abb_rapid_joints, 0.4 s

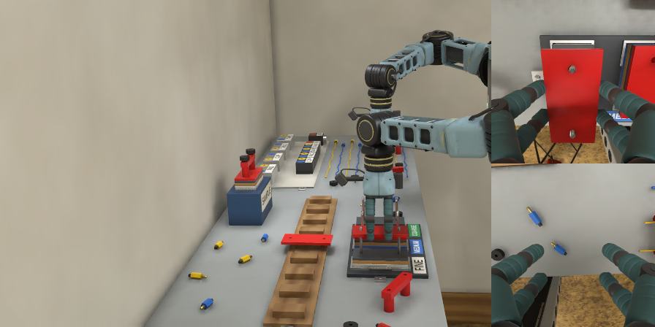R joints 108 65 -112 127 -88 81 -27, 384 -226 133, 0 0 -100, -4 -100 0, 61, tips 19 -38 131, 19 39 131, -19 38 131, -19 -39 131. L joints 62 75 -70 123 -100 87 -44, 391 294 91, 0 0 -100, -1 -100 0, 50, tips 19 32 130, 19 -34 131, -19 -34 131, -19 33 131. Torso joints 740. Base. Camera 386 1715 596, 19 -95 -24, -98 -18 -6
T_ROB_R: MoveAbsJ [108.1,64.6,-112.4,126.7,-87.7,80.5,-27.2], vmax, fine, tool0;
T_ROB_R: g_MoveTo 60.7;
T_ROB_R: Set_thumb [18.6,-38.3,130.6];
T_ROB_R: Set_index [18.6,38.6,131.1];
T_ROB_R: Set_middle [-18.6,38.3,130.9];
T_ROB_R: Set_ring [-18.6,-38.6,131.0];
T_ROB_L: MoveAbsJ [61.6,75.2,-70.2,122.6,-100.3,87.2,-44.2], vmax, fine, tool0;
T_ROB_L: g_MoveTo 50.3;
T_ROB_L: Set_thumb [18.6,32.3,130.4];
T_ROB_L: Set_index [18.6,-34.2,131.0];
T_ROB_L: Set_middle [-18.6,-33.7,131.0];
T_ROB_L: Set_ring [-18.6,32.8,130.8];
Set_torso [740.0];
Set_base [0.0,0.0,0.0];

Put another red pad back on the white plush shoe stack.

T_ROB_R: Set_thumb [18.5,-38.6,130.6];
T_ROB_R: Set_index [18.6,38.1,131.0];
T_ROB_R: Set_middle [-18.6,37.7,130.8];
T_ROB_R: Set_ring [-18.6,-38.9,131.0];
T_ROB_L: MoveAbsJ [59.6,74.5,-71.6,121.5,-102.7,84.6,-44.8], vmax, fine, tool0;
T_ROB_L: g_MoveTo 35.8;
T_ROB_L: Set_thumb [18.6,19.6,127.8];
T_ROB_L: Set_index [18.6,-14.8,126.5];
T_ROB_L: Set_middle [-18.6,-13.4,126.4];
T_ROB_L: Set_ring [-18.6,13.2,126.1];
Set_base [0.0,0.1,0.0];
